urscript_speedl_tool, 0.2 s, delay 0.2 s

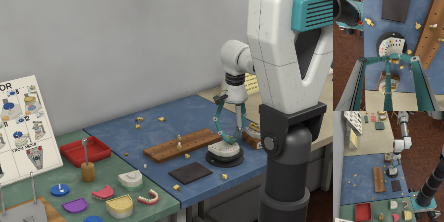R 201 802 1523, 0 100 5, -26 -5 97, 6, tips 0 -4 198, 11 4 200, -12 5 200. Base. Camera 869, 0 42 91, 100 1 0

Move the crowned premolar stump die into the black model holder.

speedl(in_tool([0.000, 0.000, 0.000, 0.00, 0.00, 0.00]), a=5)
rq_move(255)
set_thumb([0.000, 0.000, 0.000])
set_index([0.000, 0.000, 0.000])
set_middle([0.000, 0.000, 0.000])
set_base([0.000, 0.000, 0.00])
